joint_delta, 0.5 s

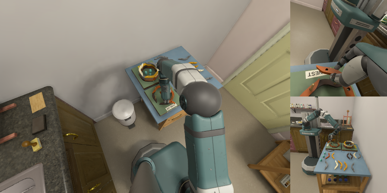R joints -70 51 77 92 -154, 242 423 93, 21 -18 -96, -64 -77 0, 4, tips 16 33 124, 16 59 125, 7 44 69. Torso joints 608. Base. Head 62 63. Camera -30 229 740, 21 40 -89, 88 -47 0

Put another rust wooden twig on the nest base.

R469497465543511497t500504500i500497499m500500501 B500500500
